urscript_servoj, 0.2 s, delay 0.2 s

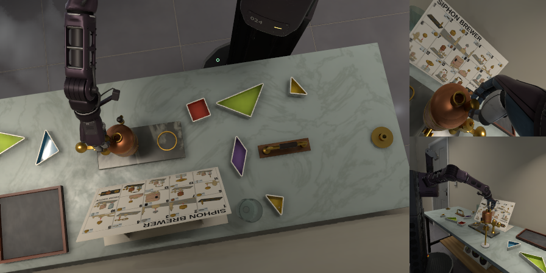R joints 117 57 -139 83 -62 30 166, 567 -323 226, 0 -1 -100, 91 41 -1, 15, tips 11 24 104, 21 52 105, 5 52 105, -8 34 49, -18 33 44. Torso joints 729. Base. Camera 632 10 1266, -16 -6 -98, -36 93 0
servoj([2.0339, 0.9954, -2.4338, 1.4513, -1.0881, 0.5265, 2.8891])
rq_move(207)
set_thumb([0.011, 0.024, 0.104])
set_index([0.021, 0.052, 0.105])
set_middle([0.005, 0.052, 0.105])
set_ring([-0.008, 0.034, 0.049])
set_little([-0.018, 0.033, 0.044])
set_torso([0.729])
set_base([0.000, 0.000, 0.0000])

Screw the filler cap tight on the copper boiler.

servoj([2.1010, 0.9551, -2.5579, 1.4755, -1.0829, 0.4549, 3.0019])
rq_move(183)
set_thumb([0.012, 0.020, 0.104])
set_index([0.021, 0.059, 0.105])
set_middle([0.004, 0.057, 0.105])
set_little([-0.018, 0.033, 0.045])
set_base([0.000, 0.000, -0.0004])
